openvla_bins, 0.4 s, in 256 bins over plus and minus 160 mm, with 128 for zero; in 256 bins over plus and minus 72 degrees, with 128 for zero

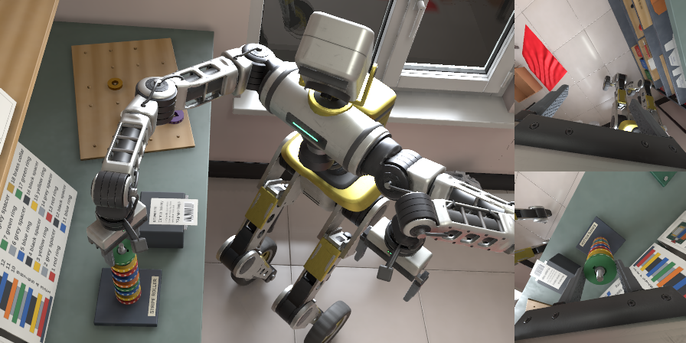R -275 159 1249, -9 61 79, -63 58 -52, 54. L 247 200 1196, -9 61 78, -72 -59 37, 110. Base. Camera 1323, 9 -61 -78

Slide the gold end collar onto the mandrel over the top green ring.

128 130 130 128 128 128 151 128 128 128 128 128 128 255 128 128 128
